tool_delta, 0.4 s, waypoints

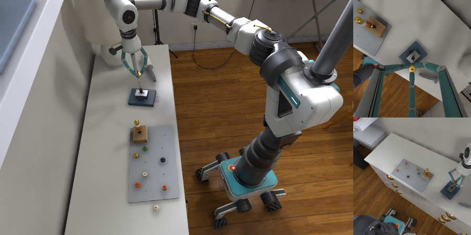R -184 706 715, 0 100 0, -19 0 98, 16, tips 0 -11 199, 10 7 199, -17 10 200. Camera 1689, -1 83 56, 100 1 0

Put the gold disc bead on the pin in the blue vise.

R505503542499500500485t500509497i487494495m515491495
